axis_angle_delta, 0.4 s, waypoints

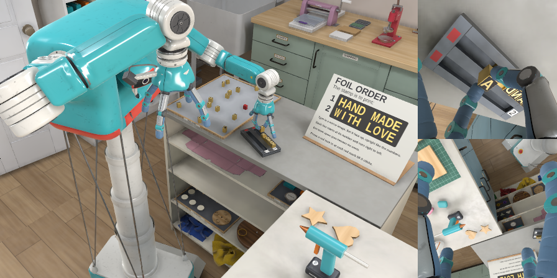R 381 -300 524, 0 0 -100, 0 100 0, 126, tips 0 -73 123, 72 0 123, 0 72 123, -72 0 123. L 433 373 64, 0 -1 -100, 67 74 -1, 15, tips 0 14 123, 89 0 114, 0 -14 124, -88 0 115. Base. Camera 699 -923 990, -29 74 -61, 93 36 1

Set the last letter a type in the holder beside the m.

right position: 0.0 0.0 0.0; ring: 0.0 0.0 0.0
left position: 0.0 -0.1 -1.4; rotation: -0.71 -0.36 -0.60 0.2; gripper: 0.0; thumb: 0.0 -0.3 -0.1; index: 0.0 0.0 0.0; middle: 0.0 0.3 -0.1; ring: -0.4 0.0 -0.3
base: 0.0 0.0 0.0
